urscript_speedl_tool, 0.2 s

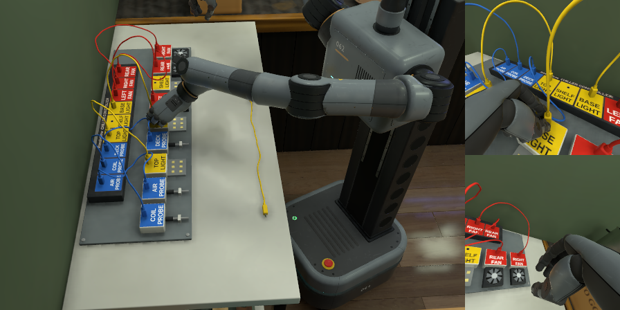R -93 817 1348, -11 99 9, -84 -14 53, 19, tips 17 29 124, 25 64 125, 6 65 125, -13 40 67. L -231 984 1057, -42 82 40, 61 -7 79, 0, tips 16 -41 123, 25 -61 127, 6 -40 120, -14 -44 56. Base. Camera 1040, 0 74 67, 100 0 0

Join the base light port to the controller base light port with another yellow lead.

speedl(in_tool([0.000, 0.000, 0.000, 0.00, 0.00, 0.00]), a=5) # right
rq_move(204) # right
set_thumb([0.000, 0.000, 0.000]) # right
set_index([0.000, 0.000, 0.000]) # right
set_middle([0.000, 0.000, 0.000]) # right
set_ring([0.000, 0.000, 0.000]) # right
speedl(in_tool([-0.002, -0.006, 0.004, -0.29, 0.00, 0.43]), a=5) # left
rq_move(255) # left
set_thumb([0.000, 0.000, 0.000]) # left
set_index([0.000, 0.000, 0.000]) # left
set_middle([0.000, 0.000, 0.000]) # left
set_ring([0.000, 0.000, 0.000]) # left
set_base([0.000, 0.000, 0.00])
